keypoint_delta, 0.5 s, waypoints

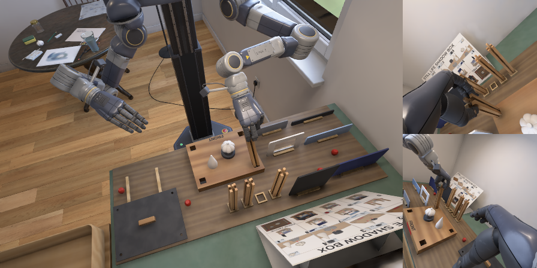R -291 552 481, 41 91 -2, 73 -34 -60, 96, tips 15 -12 123, 21 106 124, 4 106 125, -13 107 122, -28 104 102. L 85 631 445, 18 98 -12, -25 16 95, 17, tips 15 -30 124, 24 -63 125, 6 -63 125, -10 -43 55, -22 -42 50. Base. Camera 1708, -10 80 59, 99 12 0

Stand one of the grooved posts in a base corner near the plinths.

R500500500500500500500500500 L535501479476499502470508529t503472488i498516495m500515494r500500500l500500500 B500500500
